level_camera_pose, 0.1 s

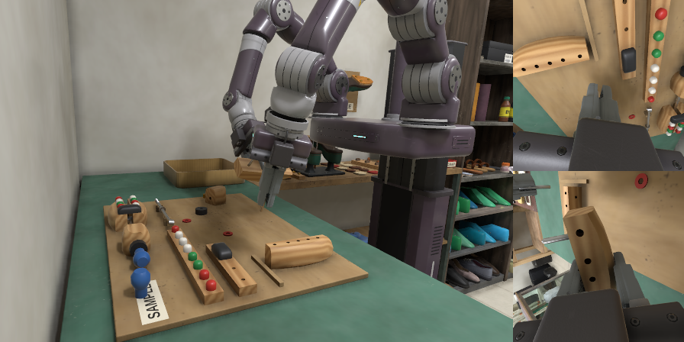R 15 154 779, 30 71 -63, -50 69 53, 38. L 23 161 572, -20 96 17, -98 -19 -6, 5. Base. Camera 298, 1 19 98, 100 -3 0
R504538445530571437450569553038 L506540393480596517402481494005 B500500500

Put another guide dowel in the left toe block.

R504538445530571437450569553029 L509537400476594524408487462000
